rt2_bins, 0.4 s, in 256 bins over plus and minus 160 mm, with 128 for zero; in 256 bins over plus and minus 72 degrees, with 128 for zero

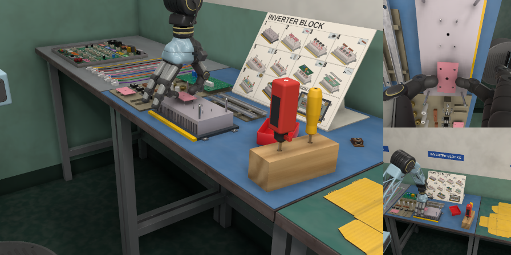R 631 -218 59, -1 0 -100, -100 10 1, 35, tips 0 -31 158, 30 111 167, 0 28 160, -30 111 168. Base. Camera -87 -1140 457, 58 71 -40, 78 -63 0

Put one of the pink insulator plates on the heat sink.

0 130 127 122 128 127 129 220 128 128 128 128 128 128 128 128 128 128 128 128 128 128 128
